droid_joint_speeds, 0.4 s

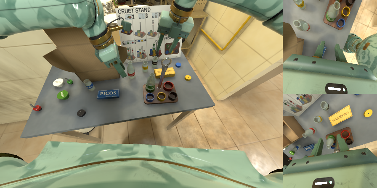R joints 109 26 -88 88 -115 105 34, 536 -83 216, 10 14 -99, -8 -99 -15, 46. L joints 109 41 -93 115 131 -88 26, 425 93 183, -2 -30 -95, -95 -28 11, 34. Torso joints 310. Base. Camera 145 3 470, 51 2 -86, 4 -100 0

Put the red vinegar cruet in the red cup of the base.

[-0.04, -0.17, 0.04, -0.05, 0.11, -0.33, -0.96, 0.58, 0.31, 0.50, -0.39, 0.37, -0.03, -0.13, 1.11, 0.47, 0.000, 0.000, 0.000, 0.000]
